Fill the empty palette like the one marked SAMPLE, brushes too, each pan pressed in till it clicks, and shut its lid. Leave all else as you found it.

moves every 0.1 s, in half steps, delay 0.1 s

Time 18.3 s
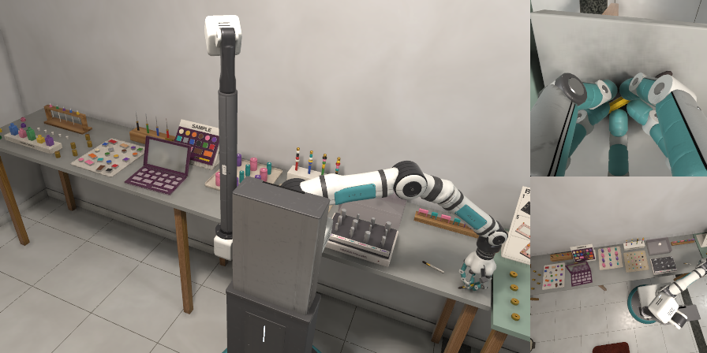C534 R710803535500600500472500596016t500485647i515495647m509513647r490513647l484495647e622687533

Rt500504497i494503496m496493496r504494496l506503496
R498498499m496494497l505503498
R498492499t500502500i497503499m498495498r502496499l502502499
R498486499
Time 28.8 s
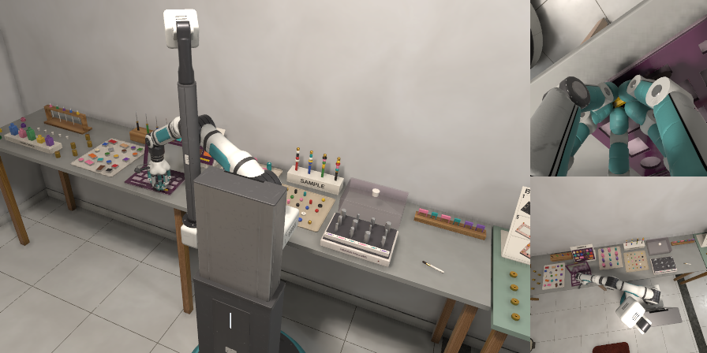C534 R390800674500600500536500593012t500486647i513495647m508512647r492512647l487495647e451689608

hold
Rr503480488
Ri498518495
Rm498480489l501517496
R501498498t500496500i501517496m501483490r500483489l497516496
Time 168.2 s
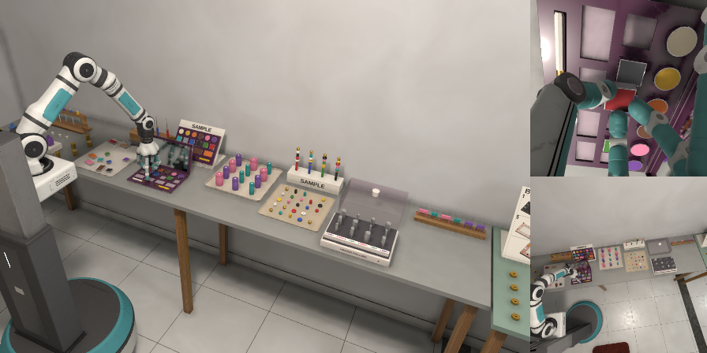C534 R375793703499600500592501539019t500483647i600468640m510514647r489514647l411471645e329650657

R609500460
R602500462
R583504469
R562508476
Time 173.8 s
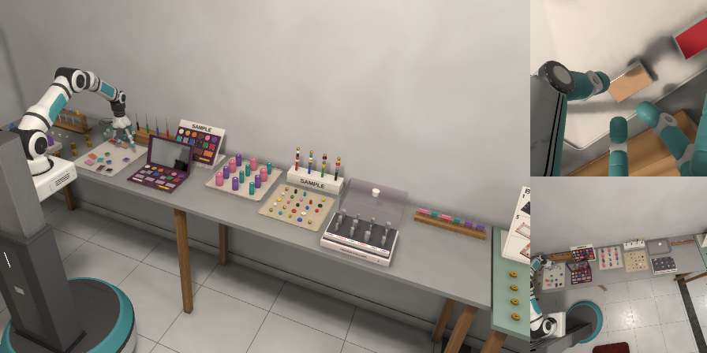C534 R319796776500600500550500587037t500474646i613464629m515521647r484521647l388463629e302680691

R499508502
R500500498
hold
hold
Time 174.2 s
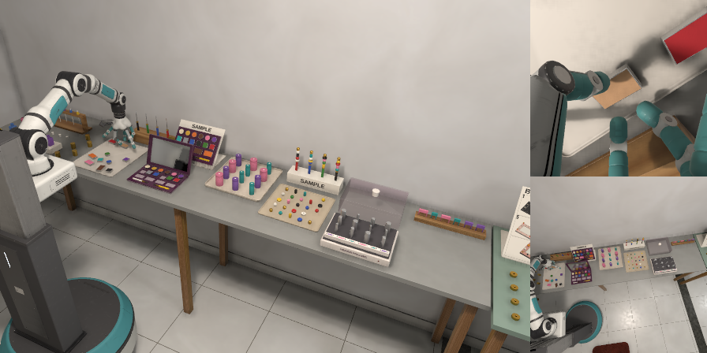C534 R319797777500600500549500587037t500474646i613464629m515521647r484521647l388463629e302682691

hold
hold
R503498497
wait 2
R501496498
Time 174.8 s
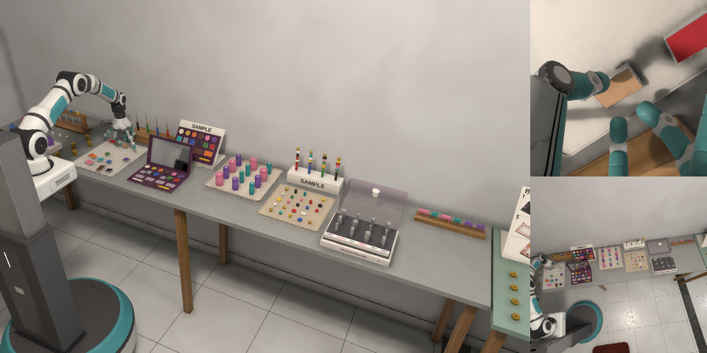C534 R319797777500600500550500587037t500474646i613464629m515521647r484521647l388463629e302681691

hold
hold
R501510496t500503501m498497500r503496500
R501518496t500506501m496494500r504495500
R501516498t500509500m497495500r504495499
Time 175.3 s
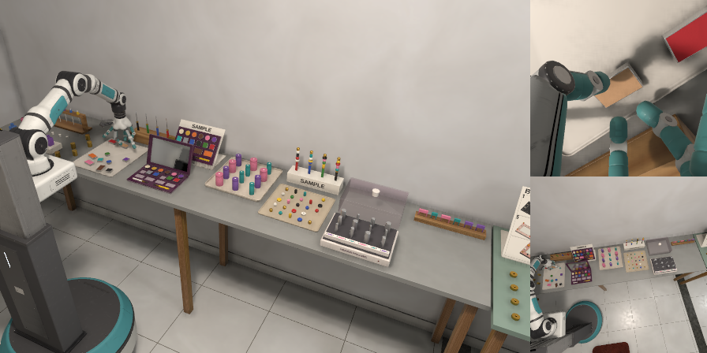C534 R319799777500600500550500587034t500475647i613464629m515520647r485520647l388463629e302683691

R501508498t500506499m497495499r504495499
Rt500504499
Rt500503498i499500500m497497498r502497498l500500501
Rt500506497i497501503m496495497r503495497l502501502
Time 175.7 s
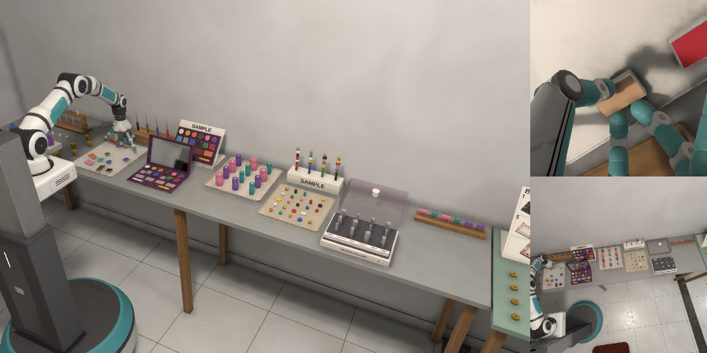C534 R320801777500600500550500587022t500482646i613464629m512516647r489516647l388463629e302683692

Rt500508496i494502506m495493496r504493496l506502505
Ri493502506l506502505
Ri493502506l506502505
R500492498i494502505r503494497l506502505
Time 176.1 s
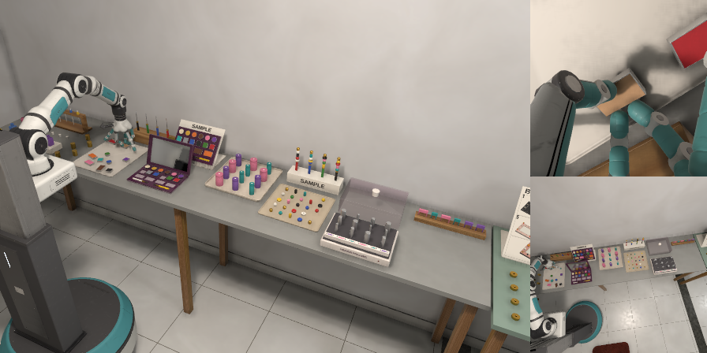C534 R320801777500600500550500587019t500483646i607465635m510515646r490515646l392465633e302683692

R501482496l506502505
R507466488i497501502l506502504
R514456474l506502504
R528464447500498500500l506502504
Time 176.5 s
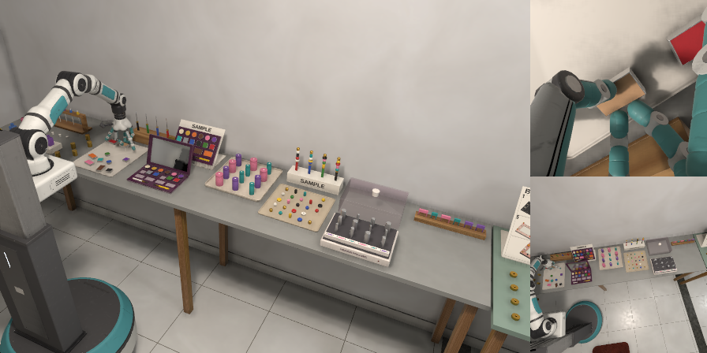C534 R320797776500600500549500587018t500483646i600467640m510514646r490514646l398467638e302680690

R544484421500496500500l507502504
R552494404500496500500l507502504
R554496397498496500500
R556498395498494500500l505502503
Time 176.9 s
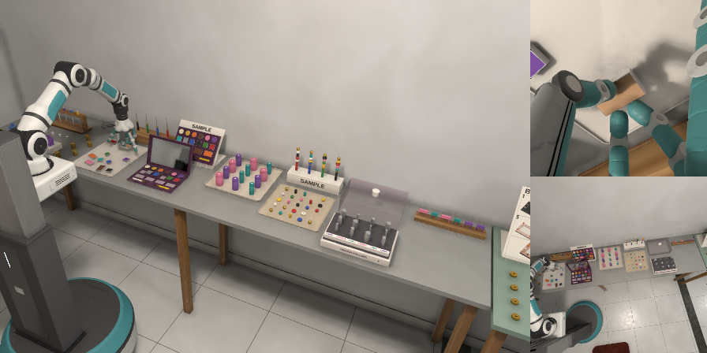C534 R328793761500600501548499588018t500483646i597469642m510514646r490514646l406469643e306667683

R556500395500494500500
R556498395500494500500
R554498395498494500500
R556498395498496500500
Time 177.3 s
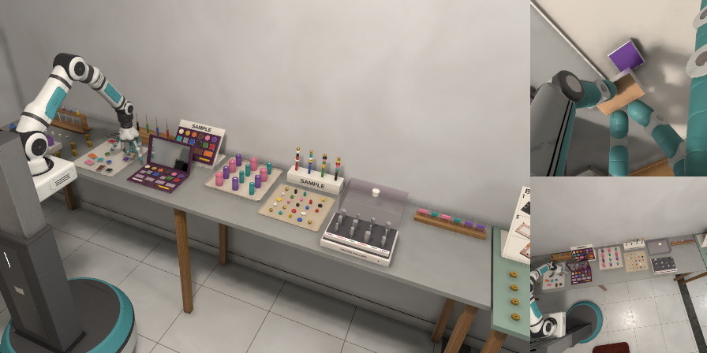C534 R340793738500600501544499590018t500483646i597469642m510514646r490514646l410471645e313656673

R556498397500496500500
R553498400500496500500
R547500408498496499500
R539504426
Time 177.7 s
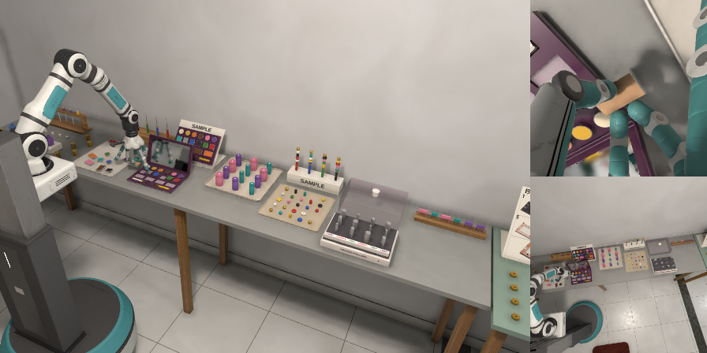C534 R352793716499600501541500591018t500483646i597469642m510514646r490514646l411471645e319649663

R529508445
R518512465500500500500
R510512481
R504506491
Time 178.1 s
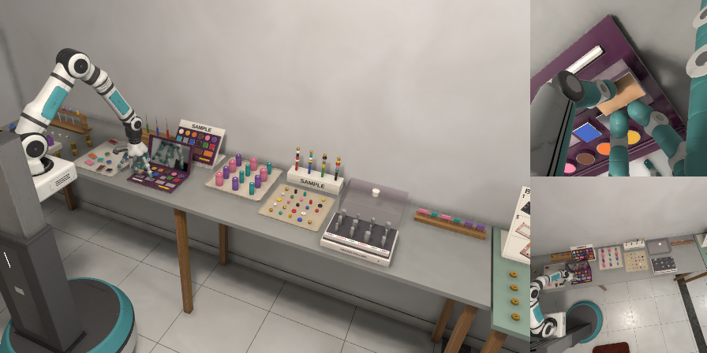C534 R358795703500600500540500592018t500483646i597469642m510514646r490514646l411471645e324648658

hold
hold
hold
hold
hold
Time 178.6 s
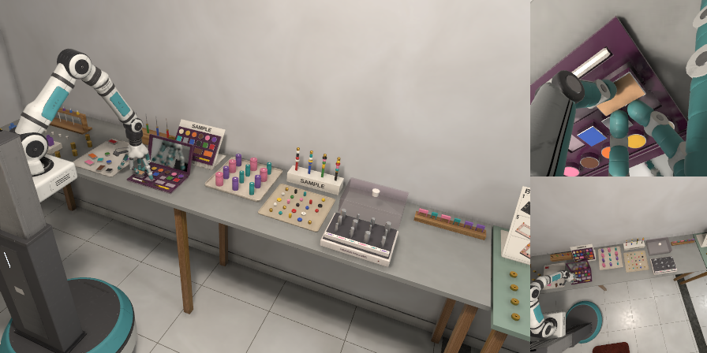C534 R359796703500600500540500592018t500483646i597469642m510514646r490514646l411471645e324648658

R500500500
R498500500
hold
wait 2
R501506498500498500500
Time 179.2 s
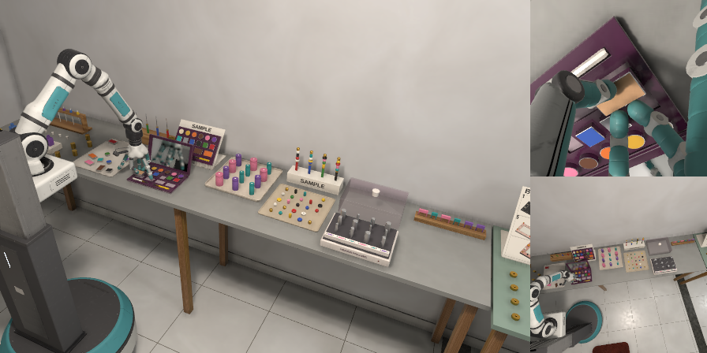C534 R358796703500600500540500592018t500483646i597469642m510514646r490514646l411471645e324648659

R501512496
R500512498
R500510498
R500512498
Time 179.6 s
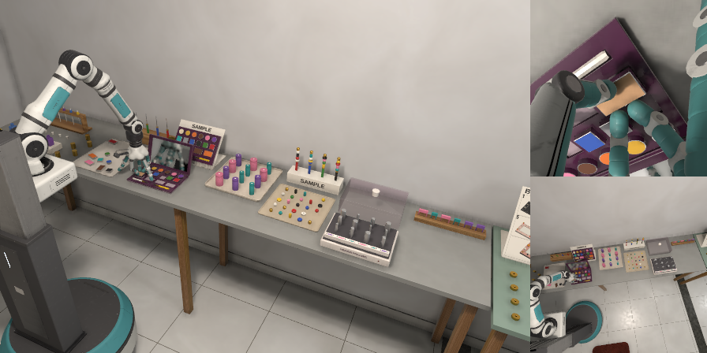C534 R358798703500600500539500592018t500483646i597469642m510514646r490514646l411471645e325649660

R500516498
R500518498
R500524498
hold
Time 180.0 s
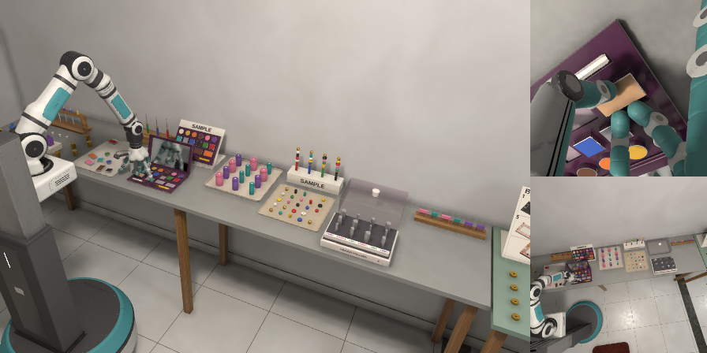C534 R358800703500600500539500592018t500484645i597469642m509515646r491515646l411471645e326651661

hold
R500510498i504499497m498494497r502494497l500500499
R500498498t500502499i507498495m500497498r500497498l494498496
R500490498t500496501i508497494m504502500r496502500l487496492
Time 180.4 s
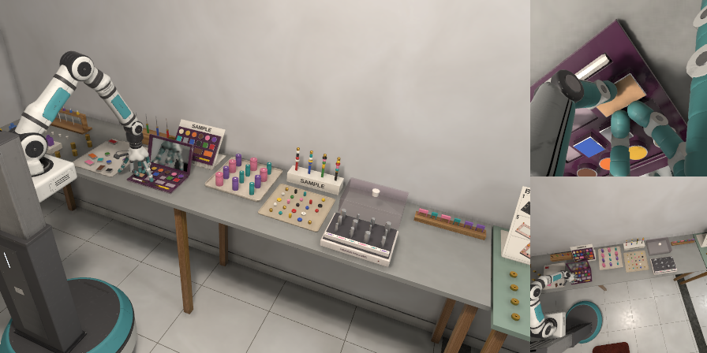C534 R358800703500600499539501592018t500484645i597469642m509515646r491515646l411471645e326651661

R500482498t500491501i512496491m506506501r494506501l482494489
R495472497t500491502m506507502r493507502l485495490
R486470502t500494501m504505501r496505501l489496492
R464476511502502500500l492497493
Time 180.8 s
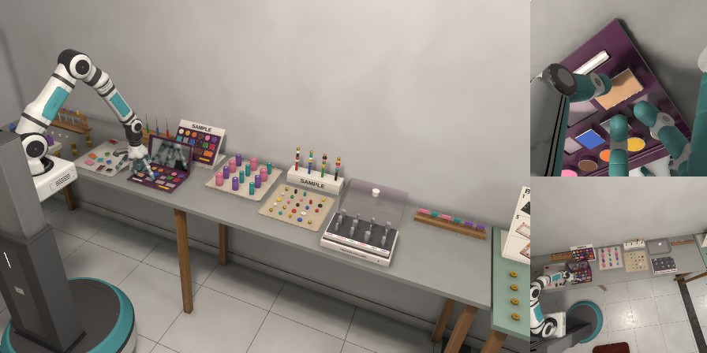C534 R358796703500600500539500592033t500475647i607465635m514520647r486520647l394465635e324648659

R441484521500504500500i504499497
R417490531500506500500i504499496
R400496538500508500500i504499496l499500499
R392498538500510500500i503499497
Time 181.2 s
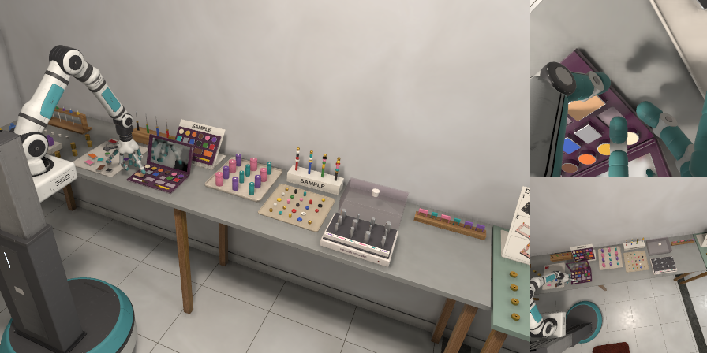C534 R343793709500600500542500591036t500474647i610464631m515521646r485521646l387463629e317645660

R392498538500512502500
R394498537500512502500
R394500537500512502500
R392500540500512502500
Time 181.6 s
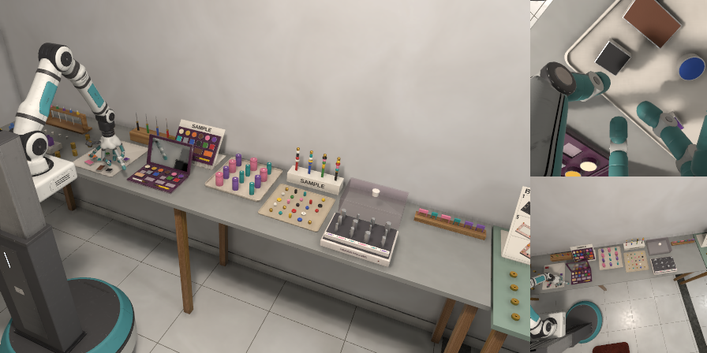C534 R317793719501600500551500586036t500474647i613464629m515521646r485521646l387463629e302644666

R394498539500510502500
R400498536502508501500
R407500532502508501500
R426508527500506502500
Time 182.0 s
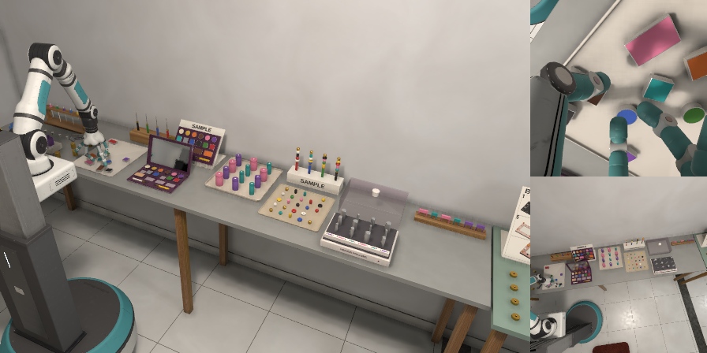C534 R297793726501600500556500583036t500474647i613464629m515521646r485521646l387463629e293645669

R447516520
R471518509
R488514501
R500508498
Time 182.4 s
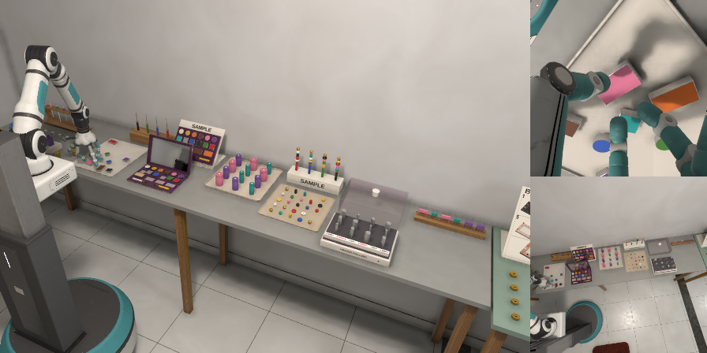C534 R287797730500600500558500581036t500474647i613464629m515521646r485521646l387463629e286649673

R501502498
hold
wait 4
R503498497
hold
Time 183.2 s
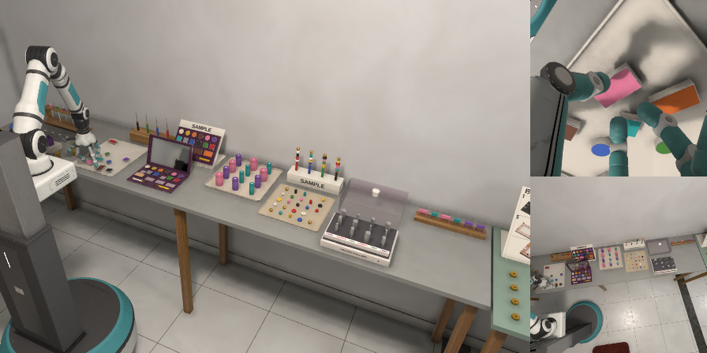C534 R287797730500600500558500582036t500474647i613464629m515521646r485521646l387463629e286650674

hold
hold
R500508498t500504500m498497500r502497500
R499518496t500507500m496495500r504495500
R501516496t500505500m494492500r506492500
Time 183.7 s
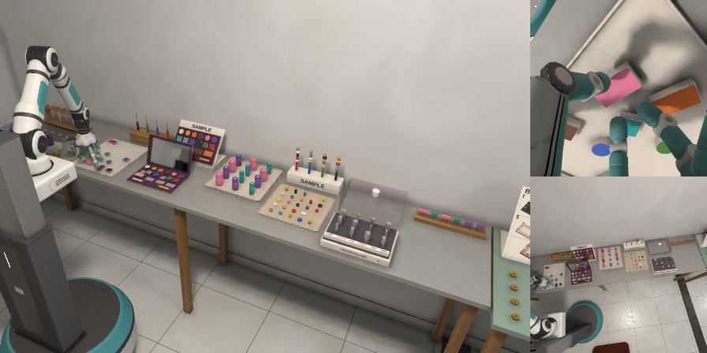C534 R287799730500600500558500582033t500476647i613464629m515520647r485520647l387463629e286651675

R501508498t500505500m497496500r503496500
Rt500505500m497496500r503496500
Rt500503499i499500501m499498499r501498499l500500501
Rt500506497i496501503m497495497r503495497l504501503
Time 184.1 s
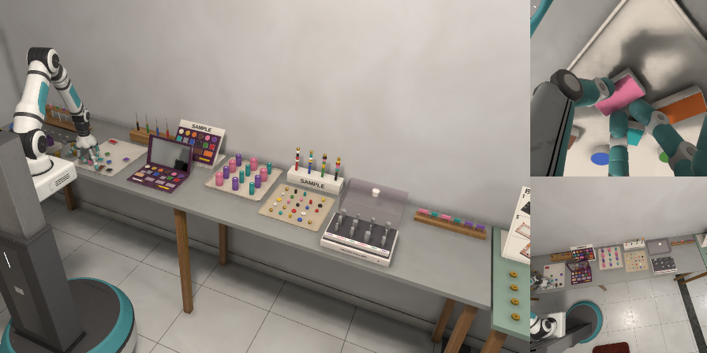C534 R287801730500600500558500582021t500481647i613464629m511515647r489515647l387463629e287652675

Rt500510495i494502505m495493496r505493496l506502505
Rt500508496i494502505r505493496l508503507
Ri494502505l506502505
R501492498i494502505l503501503
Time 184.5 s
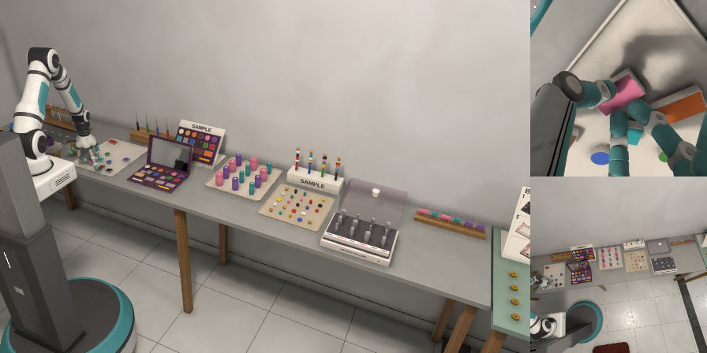C534 R287801730500600500558500582018t500483646i608465633m509514646r491514646l395466636e287652675

R503482495i494502504l502501501
R515466492500498500500i494502504l502500501
R531456486i494502504l503501502
R561468474500496500500i493502504l505502503
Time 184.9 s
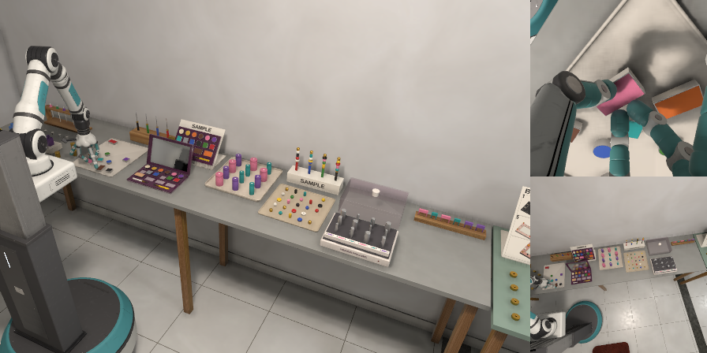C534 R289796729500600500557500582017t500483646i600468639m509514646r491514646l400467640e288647671

R590486463500494500500i493502504
R611496457500492500500i493502504l503501502
R619498455500492498500i494502503l503501502
R618498453500492498500
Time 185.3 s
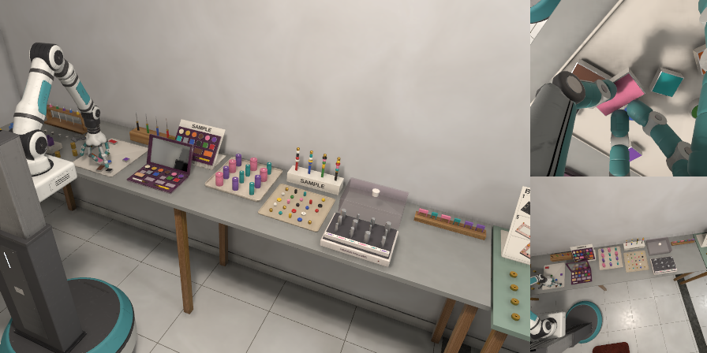C534 R306793723499600500554500584017t500483646i593470643m509514646r491514646l404469642e296645668

R618498453502490500500
R618498451500490500500l500500499
R620498451500490498500
R620498453500490498500l501500500
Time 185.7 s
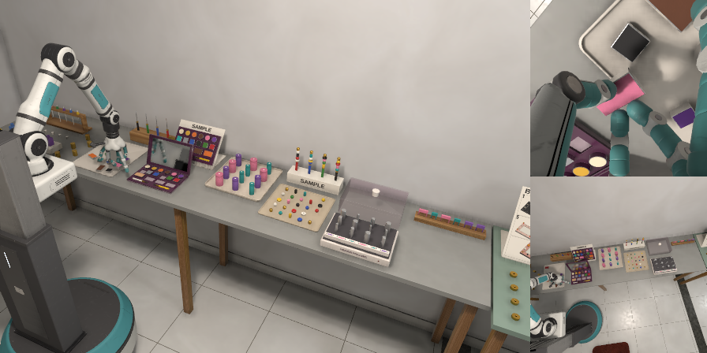C534 R332793713499600500548500588017t500483646i589471645m509514646r491514646l407470644e310644663

R618498453500492498500l504501502
R613498457500492498500
R603500459500494498500
R584504466500496498500
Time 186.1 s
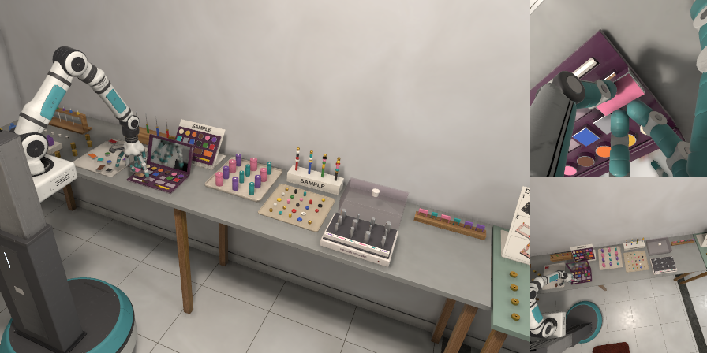C534 R357793703499600500542500591017t500483646i589471645m509514646r491514646l409470644e323646657

R566508475
R539512484
R518512491
R505506497
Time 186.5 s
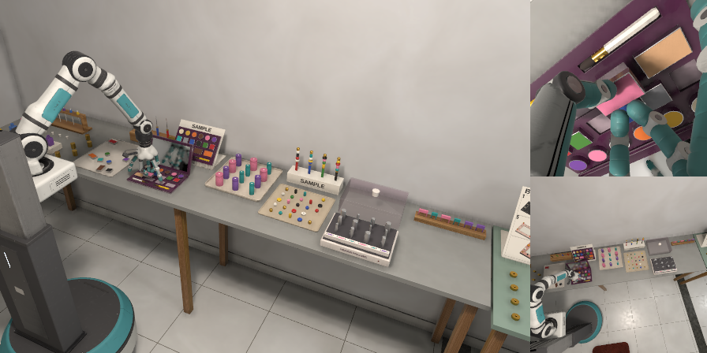C534 R372795697500600500540500592017t500483646i589471645m509514646r491514646l410471645e331650655

hold
hold
hold
hold
hold
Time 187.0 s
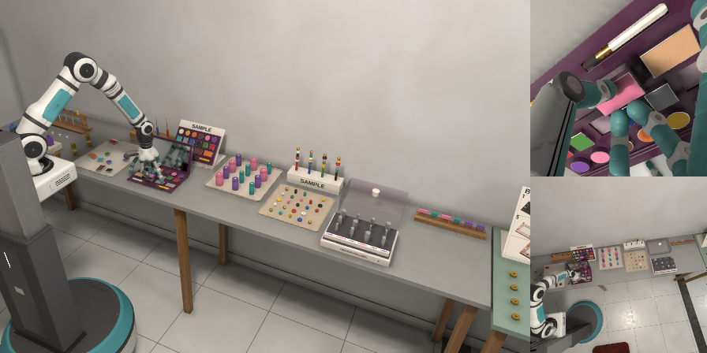C534 R372796697500600500540500592017t500483646i589471645m509514646r491514646l410471645e331650655

R498500499
hold
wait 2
R500504498500498500500
R498510499500496500500
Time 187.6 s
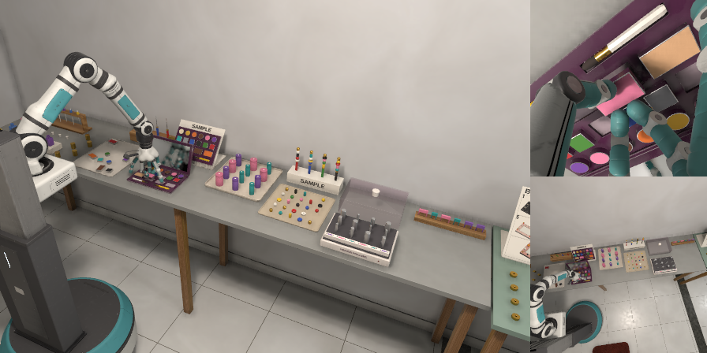C534 R372796697500600500540500592017t500483646i589471645m509514646r491514646l410471645e331650655

R498512499
R500512498
R500512498
R500514498
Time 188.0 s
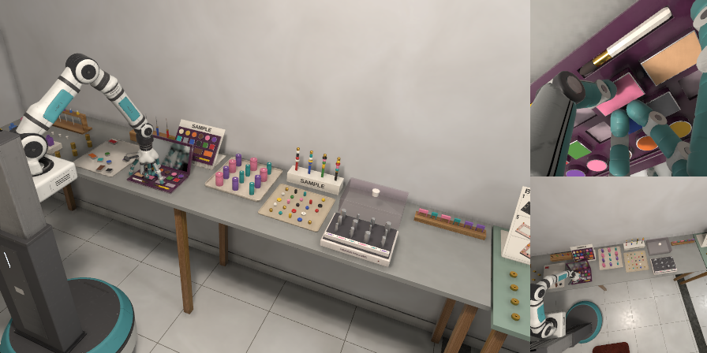C534 R372799697500600500538500592017t500483646i589471645m508514646r492514646l410471645e332652656

R500518498
R500522498
R498522499
hold
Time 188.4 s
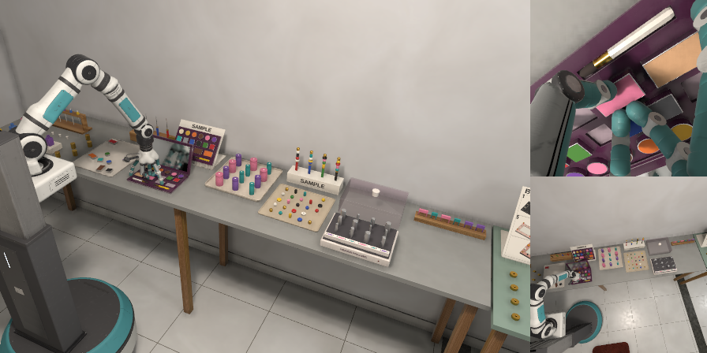C534 R372800697500600500539500592017t500483645i589471645m508515646r493515646l410471645e333653657

hold
R500510498t500506497i502499499m499494497r501494497l498499499
R500498498t500500499i511497494m502499499r497499499l489496494
R500488498t500493501i518494489m506505500r494505500l482494488
R498480499t500491502i517495489m508507501r492507501
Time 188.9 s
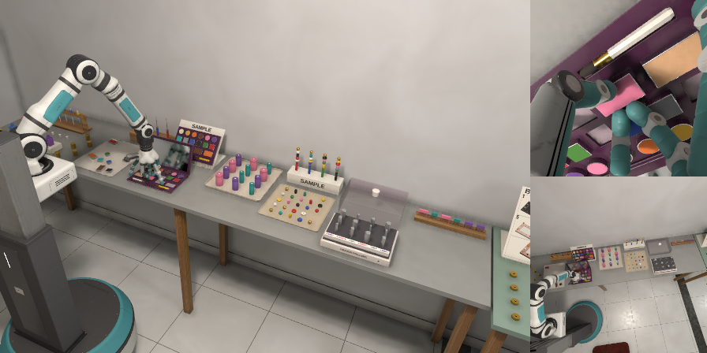C534 R372800697500600499538501592017t500483645i592470644m508514646r492514646l408470644e332652657

R491472498502502500500t500491501i512496491l488496491
R484472500502506500500t500496501i509497493l491497493
R461476510500516500500
R435484519500528500500
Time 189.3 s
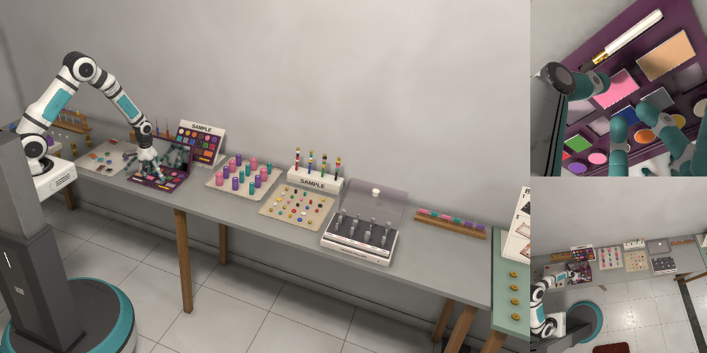C534 R370794698500600500542500591036t500474647i611464631m515521647r485521647l389464631e328648655

R413492524500544500500
R403496525500558502500
R406498526500562502500
R411500525500564500500
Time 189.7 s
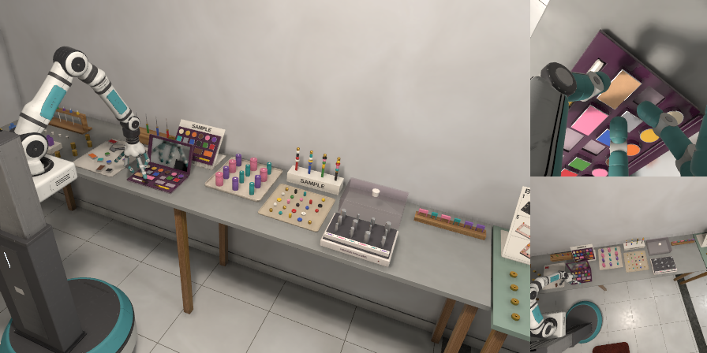C534 R353793702500600500567500575037t500474647i613463629m516521647r484521647l388464630e321645657

R413500522500564500500
R415498522500564502500
R415498522502564501500
R413498524502564501500
